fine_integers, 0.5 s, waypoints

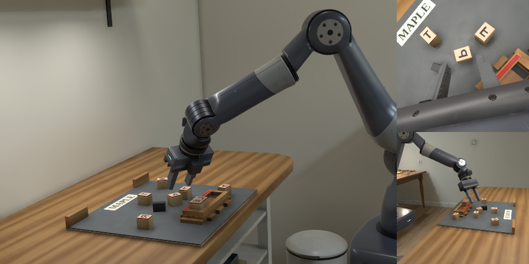R 587 210 80, 53 -23 -82, -41 -91 0, 43. Camera -229 1290 485, 56 -81 -20, -83 -56 -5
58696,21043,7958,28233,-6020,8908,4277

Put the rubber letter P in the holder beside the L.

61284,19934,3975,28233,-5893,9038,4335
